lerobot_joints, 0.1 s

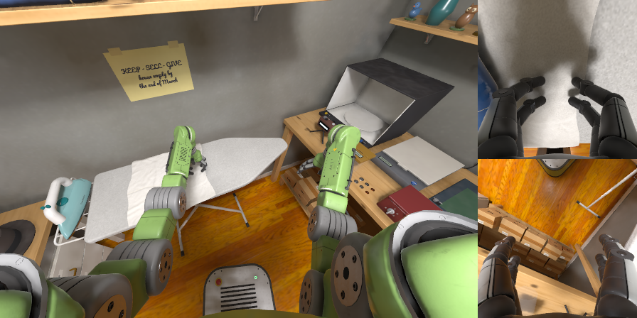R joints 28 -9 77 43 124 143 46, 473 -401 987, 0 0 -100, 64 77 0, 126, tips 18 -74 147, 18 74 147, -18 74 147, -18 -74 147. L joints -2 28 33 34 141 116 -112, 632 176 899, 0 0 -100, 25 -97 0, 40, tips 18 29 145, 18 -27 145, -18 -27 145, -18 27 145. Torso joints 777. Base. Camera 110 -8 1618, 62 -6 -78, -9 -100 0
{"right_j1.pos": 27.7, "right_j2.pos": -9.5, "right_j3.pos": 77.4, "right_j4.pos": 42.5, "right_j5.pos": 124.0, "right_j6.pos": 143.0, "right_j7.pos": 46.2, "right_grip.pos": 100, "right_thumb_x.pos": 18.4, "right_thumb_y.pos": -73.8, "right_thumb_z.pos": 146.7, "right_index_x.pos": 18.4, "right_index_y.pos": 73.7, "right_index_z.pos": 146.7, "right_middle_x.pos": -18.4, "right_middle_y.pos": 73.7, "right_middle_z.pos": 146.7, "right_ring_x.pos": -18.4, "right_ring_y.pos": -73.7, "right_ring_z.pos": 146.7, "left_j1.pos": -2.3, "left_j2.pos": 27.8, "left_j3.pos": 32.6, "left_j4.pos": 34.3, "left_j5.pos": 141.2, "left_j6.pos": 116.2, "left_j7.pos": -112.3, "left_grip.pos": 31, "left_thumb_x.pos": 18.5, "left_thumb_y.pos": 29.0, "left_thumb_z.pos": 145.4, "left_index_x.pos": 18.4, "left_index_y.pos": -26.6, "left_index_z.pos": 144.9, "left_middle_x.pos": -18.4, "left_middle_y.pos": -26.7, "left_middle_z.pos": 144.6, "left_ring_x.pos": -18.4, "left_ring_y.pos": 26.9, "left_ring_z.pos": 144.6, "t1.pos": 777.4, "forward.pos": 0.0, "left.pos": 0.0, "turn_left.pos": 0.0}

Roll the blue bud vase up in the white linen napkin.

{"right_j1.pos": 27.7, "right_j2.pos": -9.5, "right_j3.pos": 77.4, "right_j4.pos": 42.5, "right_j5.pos": 124.0, "right_j6.pos": 143.0, "right_j7.pos": 46.2, "right_grip.pos": 100, "right_thumb_x.pos": 18.4, "right_thumb_y.pos": -73.8, "right_thumb_z.pos": 146.7, "right_index_x.pos": 18.4, "right_index_y.pos": 73.6, "right_index_z.pos": 146.7, "right_middle_x.pos": -18.4, "right_middle_y.pos": 73.6, "right_middle_z.pos": 146.7, "right_ring_x.pos": -18.4, "right_ring_y.pos": -73.6, "right_ring_z.pos": 146.7, "left_j1.pos": -2.2, "left_j2.pos": 28.1, "left_j3.pos": 31.5, "left_j4.pos": 34.3, "left_j5.pos": 141.9, "left_j6.pos": 114.8, "left_j7.pos": -111.6, "left_grip.pos": 41, "left_thumb_x.pos": 18.5, "left_thumb_y.pos": 33.8, "left_thumb_z.pos": 146.9, "left_index_x.pos": 18.4, "left_index_y.pos": -33.8, "left_index_z.pos": 146.8, "left_middle_x.pos": -18.4, "left_middle_y.pos": -34.1, "left_middle_z.pos": 146.5, "left_ring_x.pos": -18.4, "left_ring_y.pos": 34.3, "left_ring_z.pos": 146.5, "t1.pos": 777.5, "forward.pos": -0.1, "left.pos": -0.2, "turn_left.pos": 0.0}
